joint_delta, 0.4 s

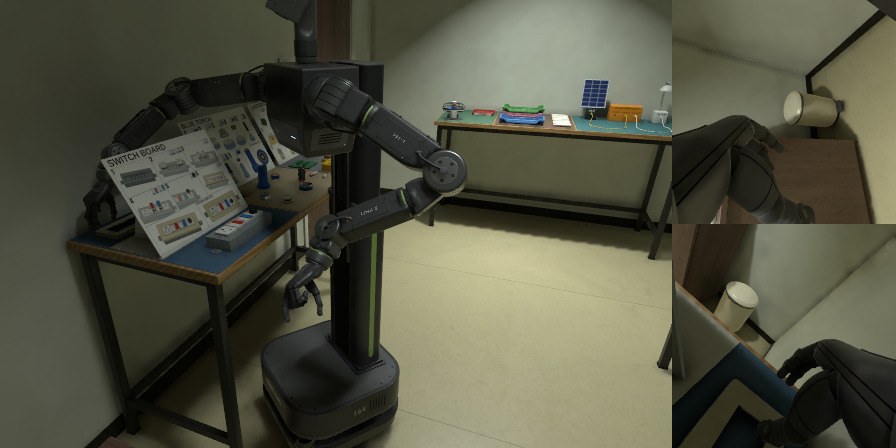R joints 85 43 -119 70 118 -24 -28, 620 -247 52, 0 0 -100, 78 62 0, 47, tips 13 9 104, 20 69 105, 5 69 105, -8 34 56, -18 33 50. L joints -54 53 -4 129 -26 -51 45, 261 378 -28, 9 50 -86, -98 18 0, 43, tips 12 -1 104, 13 -77 105, 6 -37 62, -8 -34 55, -18 -33 50. Torso joints 753. Base. Camera 605 1152 567, -44 -80 -40, -87 49 -1

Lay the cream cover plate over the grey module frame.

R486496506491501506492493t500504500i500496500m500496500r500500500l500500500 L501500500500500500500499t500500500i500500500m500500499r500500500l500499499 B500500500
